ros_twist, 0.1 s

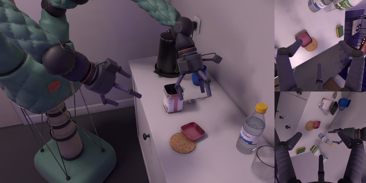R 660 -67 265, 36 61 -71, -46 78 43, 102. L 831 105 195, 47 -34 -82, 75 -34 57, 102. Camera 1000 -475 687, -47 63 -62, 83 56 -6

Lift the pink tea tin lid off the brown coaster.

right_twist: {linear: {x: 0.000, y: 0.003, z: -0.105}, angular: {x: 0.00, y: 0.00, z: 0.00}}
right_gripper: {position: 0.102}
left_twist: {linear: {x: 0.002, y: 0.000, z: -0.106}, angular: {x: 0.00, y: 0.00, z: 0.00}}
left_gripper: {position: 0.102}
